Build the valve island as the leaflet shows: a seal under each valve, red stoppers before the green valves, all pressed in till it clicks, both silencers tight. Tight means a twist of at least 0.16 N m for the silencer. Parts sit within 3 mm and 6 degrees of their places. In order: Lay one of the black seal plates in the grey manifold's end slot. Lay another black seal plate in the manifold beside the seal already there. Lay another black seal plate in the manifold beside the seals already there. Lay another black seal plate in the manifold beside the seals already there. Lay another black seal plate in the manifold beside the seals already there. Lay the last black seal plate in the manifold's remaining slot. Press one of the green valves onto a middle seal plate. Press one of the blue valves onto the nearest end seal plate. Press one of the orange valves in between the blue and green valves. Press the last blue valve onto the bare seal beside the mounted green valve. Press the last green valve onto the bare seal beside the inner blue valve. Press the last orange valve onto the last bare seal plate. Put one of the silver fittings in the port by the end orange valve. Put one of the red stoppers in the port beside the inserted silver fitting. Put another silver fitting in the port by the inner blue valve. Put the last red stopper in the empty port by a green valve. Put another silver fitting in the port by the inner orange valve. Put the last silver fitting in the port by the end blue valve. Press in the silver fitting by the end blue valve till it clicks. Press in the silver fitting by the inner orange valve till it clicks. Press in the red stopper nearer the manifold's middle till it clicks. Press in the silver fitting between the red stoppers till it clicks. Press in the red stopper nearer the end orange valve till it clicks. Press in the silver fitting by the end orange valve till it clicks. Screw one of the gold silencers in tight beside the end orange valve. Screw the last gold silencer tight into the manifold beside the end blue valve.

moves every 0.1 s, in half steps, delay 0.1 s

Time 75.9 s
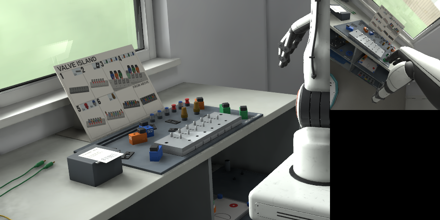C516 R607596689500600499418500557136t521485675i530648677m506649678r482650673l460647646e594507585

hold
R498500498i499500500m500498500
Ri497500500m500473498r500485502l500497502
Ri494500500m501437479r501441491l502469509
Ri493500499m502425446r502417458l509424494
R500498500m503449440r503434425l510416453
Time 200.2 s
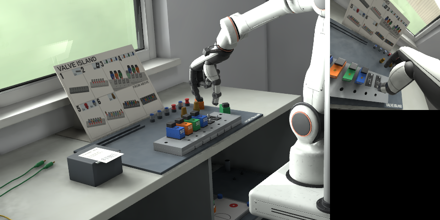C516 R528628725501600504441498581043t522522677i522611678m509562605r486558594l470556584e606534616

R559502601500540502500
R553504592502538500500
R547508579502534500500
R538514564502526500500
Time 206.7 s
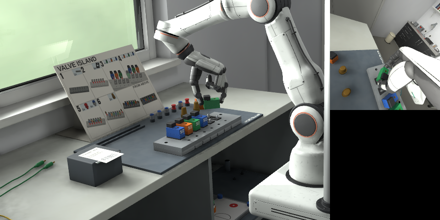C516 R531631727502600500600498499030t522532676i522602678m509563590r486561580l469559573e570542654

R485502462496562501500
R488504468498554500500
R491506471498544500500
R492512477496534501500
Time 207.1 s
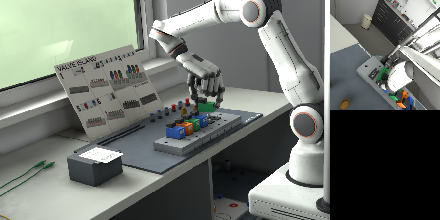C516 R527632719503600499589497454030t522532676i522602678m509563590r486561580l469559573e566545659

R495516485498524500500
R501510492498514502500
hold
hold
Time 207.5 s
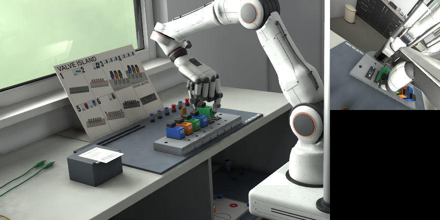C516 R526635715502600498578497438030t522532676i522602678m509563590r486561580l469559573e566546661

hold
R500502500
R498504502500498500500
R500504500
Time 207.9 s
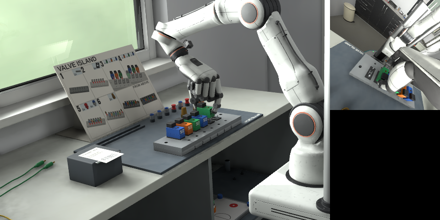C516 R526635715502600498578497438030t522532676i522602678m509563590r486561580l469559573e566546662

R502504500
R502506500
R502508500
R502510498
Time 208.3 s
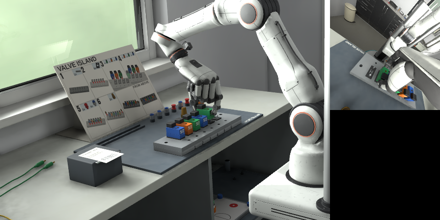C516 R525636715502600498579497439030t522532676i522602678m509563590r486561580l469559573e565547662

R502508498
R502508498
hold
hold
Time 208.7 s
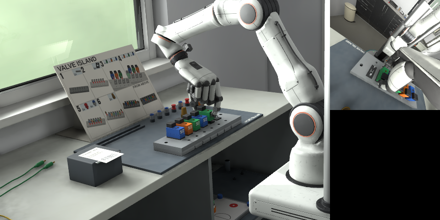C516 R525638715502600498579497438030t522532676i522602678m509563590r486561580l469559573e565547662

hold
R502508498
R502514500
R502518500
R500524500498500500500
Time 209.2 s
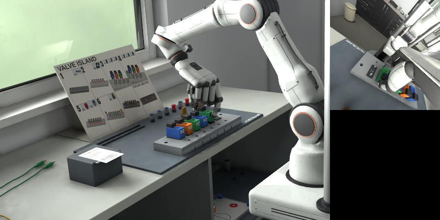C516 R525638715502600498579498438029t522532676i522602678m509563590r486561580l469559573e565547662

R500528500
R500526500
R500526500
hold
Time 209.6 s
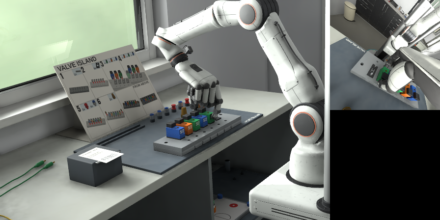C516 R525640715501600498579498438029t522533676i522603678m509563590r486561580l469559573e565547663

R502516498
R504506497
R504500497
R504496497
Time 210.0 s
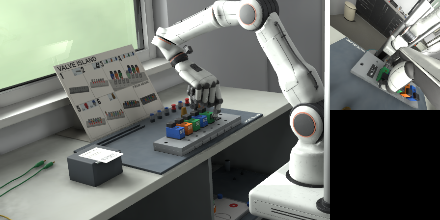C516 R525640715501600497579498438029t522532676i522602678m509563590r486561580l469559573e565547663

R504496497
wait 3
R504500497t502530492i503470492
Rt501510498i501490498
Rt500499500i500501500
Rt500499500
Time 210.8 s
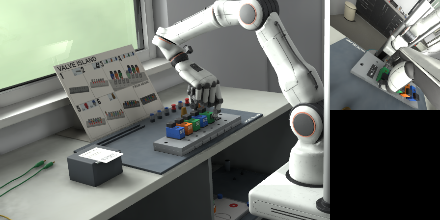C516 R525640715501600498579498438030t522531676i522603678m509563590r486561580l469559573e565547662

Rt500499500i500502500
Rt500499500i500502500
Rt500495500i500506500m500499502r500499502l500499502
Rt500492500i500507500m500499508r500496504l500498505
Ri500504500m500498510r500498508
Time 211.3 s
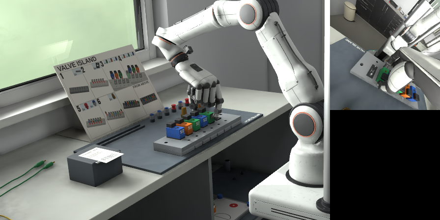C516 R526640715501600497579497438037t522527676i522607678m509563590r486560580l469559573e565547663

Rt500497500m500499510r500499506l501498507
R502496500t500501500m499500507r500500504l501499506
R502484500t500501500r500500503l501499505
R502470500m500501502r500500503
